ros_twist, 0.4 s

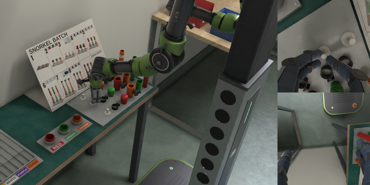R 334 -260 972, 0 0 -100, 0 100 0, 126, tips 0 -75 146, 12 74 147, -12 74 147. L 461 203 797, 0 0 -100, 83 -55 0, 8, tips 0 13 145, 12 -12 147, -12 -12 146. Base. Camera -468 1309 1984, 42 -67 -62, -80 -60 10

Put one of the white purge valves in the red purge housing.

right_twist: {linear: {x: 0.000, y: 0.000, z: 0.000}, angular: {x: 0.00, y: 0.00, z: 0.00}}
right_gripper: {position: 0.126}
right_thumb: {thumb_x: 0.000, thumb_y: 0.000, thumb_z: 0.000}
right_index: {index_x: 0.000, index_y: 0.000, index_z: 0.000}
right_middle: {middle_x: 0.000, middle_y: 0.000, middle_z: 0.000}
left_twist: {linear: {x: -0.003, y: 0.029, z: 0.044}, angular: {x: 0.00, y: 0.00, z: 0.00}}
left_gripper: {position: 0.000}
left_thumb: {thumb_x: 0.000, thumb_y: -0.014, thumb_z: -0.005}
left_index: {index_x: 0.000, index_y: 0.012, index_z: -0.002}
left_middle: {middle_x: 0.000, middle_y: 0.010, middle_z: -0.002}
cmd_vel: {linear: {x: 0.000, y: 0.000}, angular: {z: 0.000}}
